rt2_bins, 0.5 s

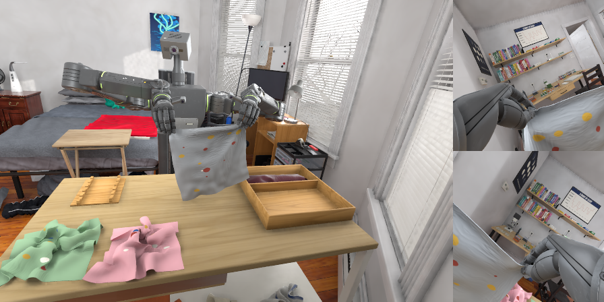R 563 -48 279, 51 16 -84, 86 -3 51, 0, tips 12 35 104, 18 42 105, 3 39 106, -11 39 102, -24 40 92. L 563 176 305, 48 -42 -77, -82 7 -56, 0, tips 15 -43 101, 19 -50 107, 3 -40 103, -11 -39 102, -23 -41 92. Base. Camera 1273 -71 499, -89 26 -37, 25 96 8

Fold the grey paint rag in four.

0 119 125 134 117 121 126 255 128 128 128 128 128 128 128 128 128 128 128 128 128 128 128 119 129 118 123 130 136 255 128 128 128 128 128 128 128 128 128 128 128 128 128 128 128 128 128 128
